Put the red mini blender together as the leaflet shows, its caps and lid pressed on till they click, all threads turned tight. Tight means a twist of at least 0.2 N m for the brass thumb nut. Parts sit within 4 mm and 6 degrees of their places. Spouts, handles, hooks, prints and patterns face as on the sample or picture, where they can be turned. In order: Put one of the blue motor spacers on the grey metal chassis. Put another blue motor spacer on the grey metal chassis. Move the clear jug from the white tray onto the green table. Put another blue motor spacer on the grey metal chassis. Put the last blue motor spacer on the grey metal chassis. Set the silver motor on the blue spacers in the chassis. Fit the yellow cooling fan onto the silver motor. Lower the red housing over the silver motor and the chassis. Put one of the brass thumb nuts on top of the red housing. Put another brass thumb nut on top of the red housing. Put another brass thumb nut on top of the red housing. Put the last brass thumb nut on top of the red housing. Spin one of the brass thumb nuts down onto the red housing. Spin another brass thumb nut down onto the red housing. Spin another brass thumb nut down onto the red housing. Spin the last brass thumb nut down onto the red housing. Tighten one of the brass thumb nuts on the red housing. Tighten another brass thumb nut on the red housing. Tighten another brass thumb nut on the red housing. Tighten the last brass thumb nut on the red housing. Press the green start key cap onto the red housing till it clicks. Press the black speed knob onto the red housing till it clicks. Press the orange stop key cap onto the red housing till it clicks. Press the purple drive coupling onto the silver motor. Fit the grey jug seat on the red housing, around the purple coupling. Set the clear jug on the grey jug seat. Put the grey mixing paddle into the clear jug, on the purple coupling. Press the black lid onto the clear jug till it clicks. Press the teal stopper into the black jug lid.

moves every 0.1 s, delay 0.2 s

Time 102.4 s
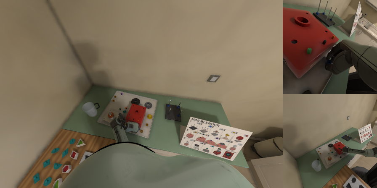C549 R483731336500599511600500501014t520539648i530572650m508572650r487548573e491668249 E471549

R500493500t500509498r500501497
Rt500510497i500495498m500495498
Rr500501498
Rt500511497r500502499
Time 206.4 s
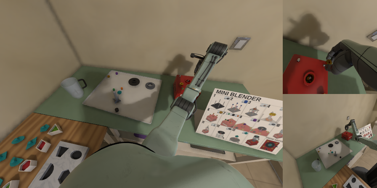C549 R607614400500600501551499586017t520538648i530574649m508575649r486551568e553606316 E471549

R500509500
R500507499
hold
R500501500
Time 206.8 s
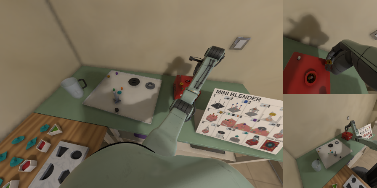C549 R607619400500600501551499586017t520538648i530574649m508575649r486551568e552609315 E471549

Rt501509498i500495499m500495498
hold
Ri499495499
R499502500
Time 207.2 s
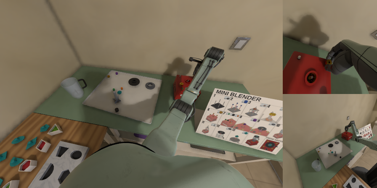C549 R607619400500600501551499586018t520537649i531574650m508575649r486551568e552609315 E471549

R499504500
R500503500499500501500
hold
Rt502511497i499494498
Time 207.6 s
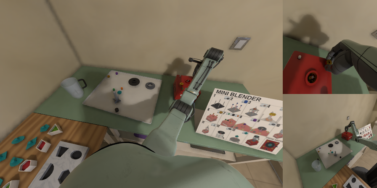C549 R607620400500600501551499586018t520537649i530574650m508575649r486551568e552610314 E471549

hold
Rt501508498i499496499m500496499
Rt500503500i500499500m500499500
Rt500499500i500501500m500501500
hold
Rt500499500i500501500m500501500
Rt500499500i500501500m500501500
Rt500497500i500503500m500503500
Rt500496500i500505500m500504500
Ri500504500r500500501
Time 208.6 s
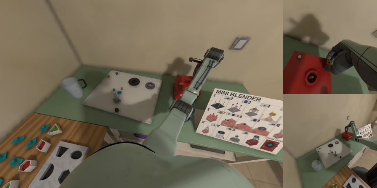C549 R607620400499600500551500586023t520535649i530576650m508577650r486551568e552609315 E471549

Rm500501500r500498505
R499497500r500499506
R498486500r500499507
R495475501r500499506
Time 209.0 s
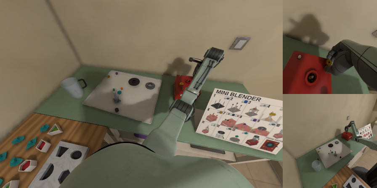C549 R607620400499600500551500586030t519532649i530581650m508580650r487550571e552609315 E471549

R479474504r500499505
R462482508501499500500r500499503
R451494511
R447504512500498501500
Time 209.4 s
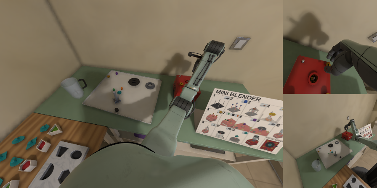C549 R601611402499600501551500586030t519532649i530581650m508580650r487549578e551606317 E471549

R447508511
R447509511500498501500
R446509511500498501500
R446509511
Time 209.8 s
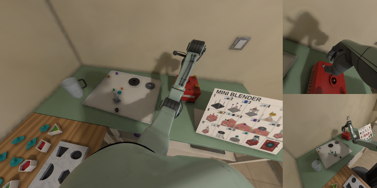C549 R578613406499600502549499587030t519532649i530581650m508580650r487548579e540613321 E471549

R447508511500499502500
R447508512500498502500
R447509511500498501500
R447508511500498501500
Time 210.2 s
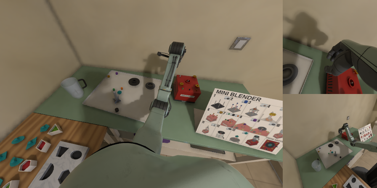C549 R554616411497600502547499588030t519532649i530581650m508580650r487548579e526619323 E471549

R447508511500498501500
R447509511500498501500
R447509511500498501500
R447508511
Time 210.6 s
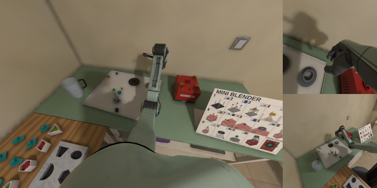C549 R531620416496600502544500590030t519532649i530581650m508580650r487548579e513622325 E471549

R447508511501499501500
R447508512501498501500
R447509512500498501500
R447509511500498501500
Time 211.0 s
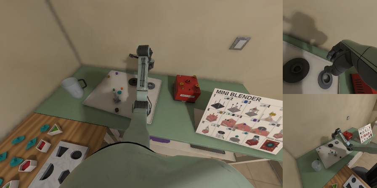C549 R507624421495600503543500590030t519532649i530581650m508580650r487548579e500624326 E471549

R447508511501498501500
R447508511
R447508511501499501500
R447508511501498501500
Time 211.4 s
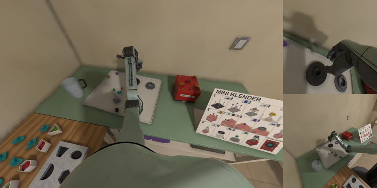C549 R484628426494600502540500592030t519532649i530581650m508580650r487548579e488623327 E471549

R447508511501498501500
R447508511501498501500
R447508511
R447508511501499502500
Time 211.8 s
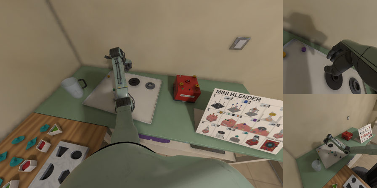C549 R460632431493600503538500593030t519532649i530581650m508580650r487548579e476619327 E471549

R447508511501498502500
R449508511
R455507510501499501500
R461505508501499501500m500501500
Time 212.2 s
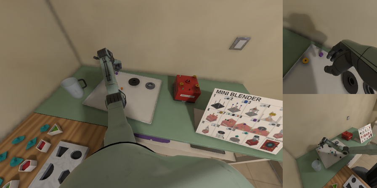C549 R436636436491600503536501593030t520532649i530581650m508580650r487548579e464610329 E471549

R467506507501499501500
R475511506501499501500
R484515504
R493510502
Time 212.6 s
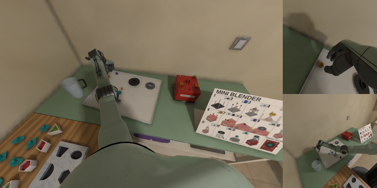C549 R419639439490600503534501594030t520532649i530581650m508581650r487548579e455598330 E471549

R499503501
hold
hold
R501507501
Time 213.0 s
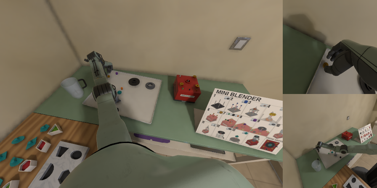C549 R416642440490599503534500594030t520532649i530581650m508581650r487548579e453594331 E471549

R502515501
R502517500
R500514500
R500512499
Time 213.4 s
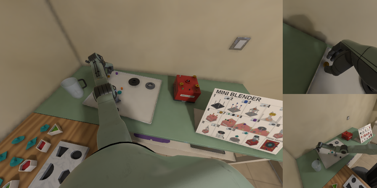C549 R417646440490599503534500594030t520532649i530581650m508581650r487548579e453595331 E471549

R500509500
R500506500
hold
hold
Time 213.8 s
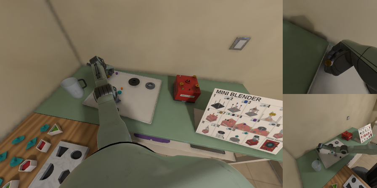C549 R417651440490599503534500594030t520532649i530581650m508581650r487548579e453596330 E471549

hold
Rt500505500i500496500m500497500
Rt500506500i500495500m500493500
Rt500506500i500495500m500495500
Rt500505500i500495500m500495500
Rt500502500i500499500m500499500
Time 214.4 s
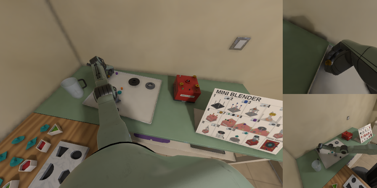C549 R417651440490599503534500594024t520535649i530578650m508578650r487548579e453596330 E471549

Rt500507498i500497499m500497499r500500499
Rt501513496i499495498m500494498r500500496
Rt501516495i499493498m499493497
Ri499493498r500500496
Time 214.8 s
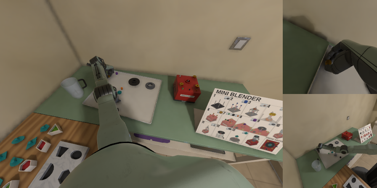C549 R417651440490599503534500594020t520537649i531576650m508576650r487548579e453596330 E471549

Rt501515496i499492498m499491497r500500497
R500497500r500500497
R500491500r500501497
R500485500
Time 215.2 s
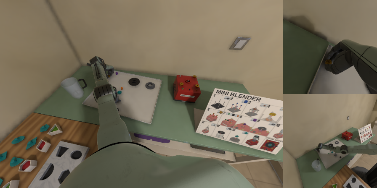C549 R417651440490599503534500594018t520538649i531575650m508575650r487548574e453596330 E471549

R500481500t501516495r500501497
R500484500
R500492500500499500500r500501497
hold
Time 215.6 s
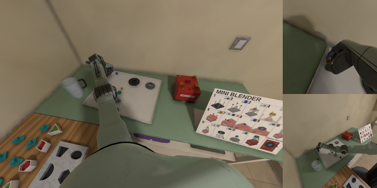C549 R417646440490599504534500594018t520538649i531575650m508575650r487550571e453595330 E471549

hold
Rr500501499
R507499498
R518496495
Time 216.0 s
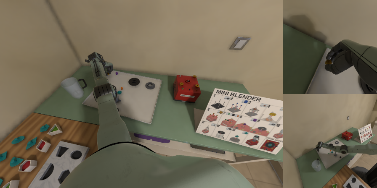C549 R417644440490599503533500594018t520538649i531575650m508575650r487551568e453595331 E471549

R528494494
R536492493
R541491491
R544490490
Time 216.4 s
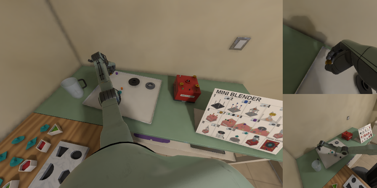C549 R426642438490599504533500594018t520538649i531575650m508575650r487551567e457604329 E471549

R548489489500501500500
R551489489
R551489489
R551489490
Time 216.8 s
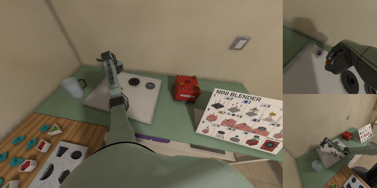C549 R446638434489599505534499594018t520538649i531575650m508575650r487551567e467616327 E471549

R551489489
R550489489
R550489490
R551489490
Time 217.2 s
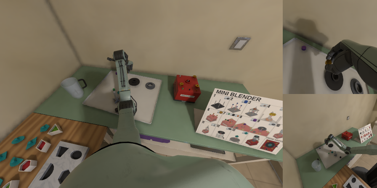C549 R468633429489599505534499594018t519538649i531575650m508575650r487551567e479623325 E471549

R551489489499501499500
R550488489
R549488489
R550489489
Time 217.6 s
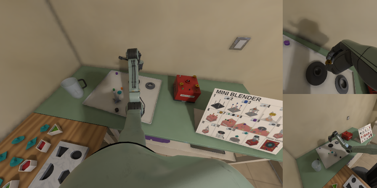C549 R490628424490599504535499594018t519538649i531575650m508575650r487551567e491626325 E471549

R550489489
R550489489
R550489489
R550488489
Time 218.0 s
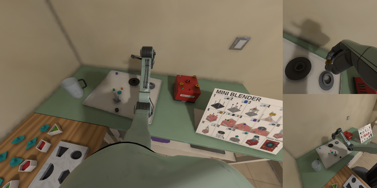C549 R512623419490599504535500594018t519538649i531575650m508575650r487551567e503625325 E471549

R549488489
R549489489499501500500
R550489489
R550489489
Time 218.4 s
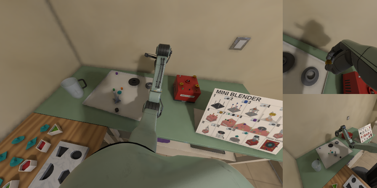C549 R534618415490599504535500594018t519538649i531575650m508575650r487551567e516623324 E471549

R550489488
R549488488
R549489489
R549489489501501500500t501515496i498492498m500491496
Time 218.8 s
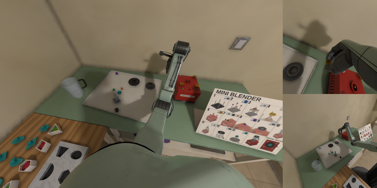C549 R557613410490599503535500594018t519538649i531575650m508575650r487551567e529618323 E471549

R546491490
R534499492
R519508495500500499500
R508508498
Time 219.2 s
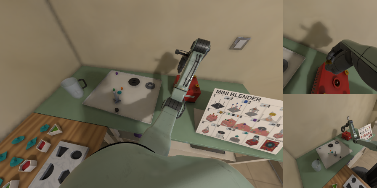C549 R577610405490599504536500593018t519538649i530574650m508575650r487551567e542612320 E471549

hold
hold
hold
hold
R499506502
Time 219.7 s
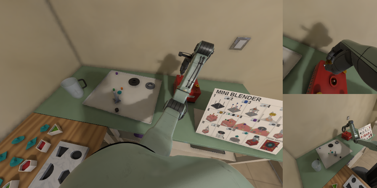C549 R581612404490599504536500593018t519538649i530574650m508575650r487551567e545612318 E471549

R499511504
R499512503
R500510501
R500509499
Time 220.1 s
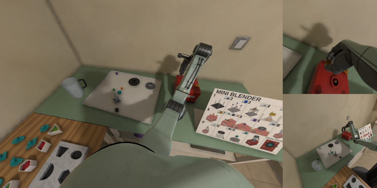C549 R580615405490599504536500593018t519538649i530574650m508575650r487551567e544613318 E471549

R500506499
R500503500
R500501500
hold
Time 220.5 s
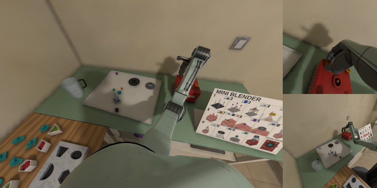C549 R581619405491599504536500593018t519538649i530574650m508575650r487551567e543616317 E471549

hold
R499502500
R499504500
hold
R500500500
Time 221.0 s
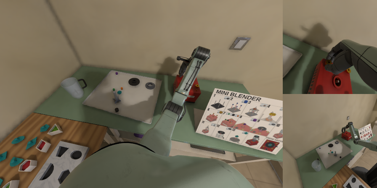C549 R580619405491599504536500593018t519538649i530574650m508575650r487551567e543616317 E471549

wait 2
Rt501508498i500496499m500496499
Rt500501500i500499500m500499500
Rt500499500i500501500m500501500
hold
R499501500t500499500i500501500m500501500
Ri500501500m500501500
Rt500495500i499505500m500505500r500500501
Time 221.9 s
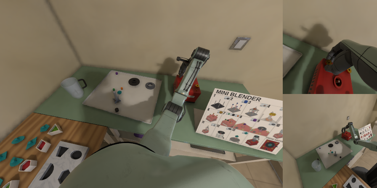C549 R580620405491599504536500593021t519535649i530576650m508576650r487551567e543617316 E471549

Ri500505499m500507499r500498506
Rm500504500r500497508
Rt500500499i501501500m500501500r500497508
Rm500498500r500499506
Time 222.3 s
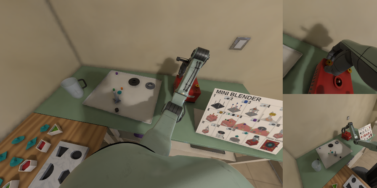C549 R580620405491599504536500593031t519531649i530580650m508582650r487550571e543617316 E471549

Rr500500504
Rm500499500
Rr500500502
hold
R500499500
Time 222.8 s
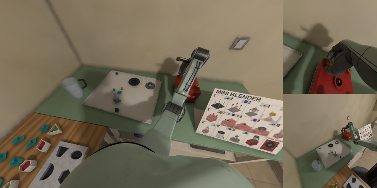C549 R580620405491599504536500593030t519532648i531581650m508581650r487548579e543617316 E471549

R500496500e501496500
R500492500e501492500
R500489500e501488500
R500486499e501485499
R500482499e501481499
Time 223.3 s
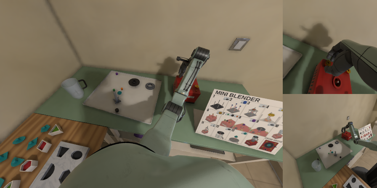C549 R580620406490599504536500593030t519532648i531581650m508581650r487548580e543617316 E471549

R500478500e501478500
R500475500e501476501
R499473500e502475502
R499476500e501477501
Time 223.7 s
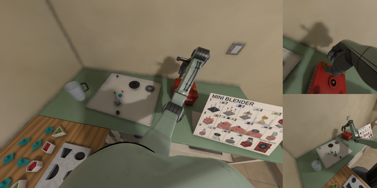C549 R581620405490599504536500593030t519532648i531581650m508581650r487548580e543618316 E471549

R500478500e501478500
R500479500e501479500
R500479500e501479500
R500479500e501479500
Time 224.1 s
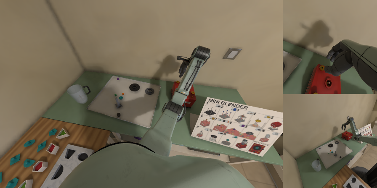C549 R580618405491599504536500593030t519532648i531581650m508581650r487548580e543617317 E471549

R500480500e501480500
R499482500e501481499
R499480500e500480499
R500478500e501478500
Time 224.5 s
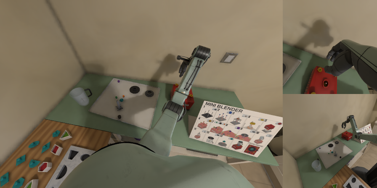C549 R581618406490599504536500593030t519532648i531581650m508581650r487548580e543616317 E471549

R500479499e501479500
R500480499e501480499
R500479500e501479500
R500480500e501479500
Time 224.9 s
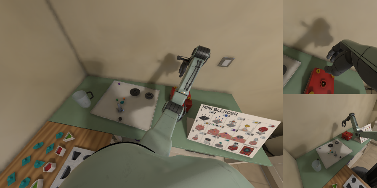C549 R580618405490599504536500593030t519532648i531581650m508581650r487548580e543617317 E471549

R499479500e501479500
R499479500e501479500
R500480500e501480500
R500482500e501481499
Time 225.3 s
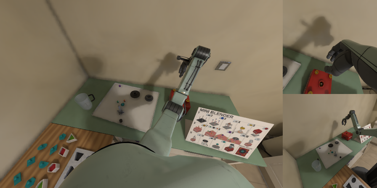C549 R580618405490599504536500593030t519532648i531581650m508581650r487548580e543617317 E471549

R500481500e501480499
R500478500e501478500
R500478499e501478500
R499478499e501478500
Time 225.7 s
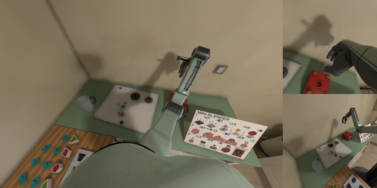C549 R580619406490599504536500593030t519532648i531581650m508581650r487548580e543617317 E471549

R499478500e501478500
R500479500e501478500
R500479500e501478500
R500479500e501478500
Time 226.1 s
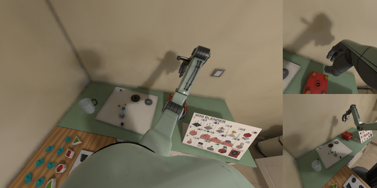C549 R580619405490599504536500593030t519532648i531581650m508581650r487548580e543616317 E471549

R500479500e501479500
R500481500e501480500
R499483500e500482499
R499487500e500485498
